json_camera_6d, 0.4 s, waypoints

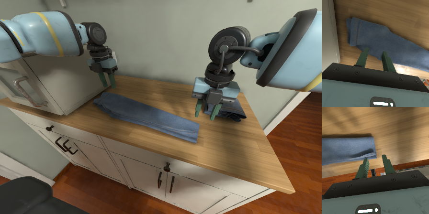R 150 26 368, 0 77 63, 95 19 -24, 39. L -254 -109 528, -1 78 62, 95 19 -23, 39. Base. Camera 1245, 0 -78 -63
{"right": {"position": [0.150, 0.026, 0.368], "rotation": [0.305, -0.603, 0.737, 0.952, 0.194, -0.236], "gripper": 0.039}, "left": {"position": [-0.254, -0.109, 0.528], "rotation": [0.300, -0.593, 0.747, 0.954, 0.192, -0.230], "gripper": 0.039}, "base": [0.000, 0.000, 0.000]}

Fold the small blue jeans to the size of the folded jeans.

{"right": {"position": [0.146, 0.035, 0.383], "rotation": [0.307, -0.603, 0.736, 0.952, 0.195, -0.237], "gripper": 0.053}, "left": {"position": [-0.254, -0.109, 0.528], "rotation": [0.298, -0.594, 0.747, 0.955, 0.191, -0.228], "gripper": 0.039}, "base": [0.001, 0.000, 0.000]}
